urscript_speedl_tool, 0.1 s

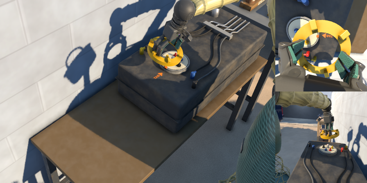R 177 997 1201, -21 97 11, -79 -11 -60, 103. Base. Camera 1349, 4 73 68, 100 -5 0

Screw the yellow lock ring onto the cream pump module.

speedl(in_tool([-0.002, -0.213, 0.053, 0.19, 0.60, -0.51]), a=5)
rq_move(20)
set_base([0.000, 0.000, 0.00])
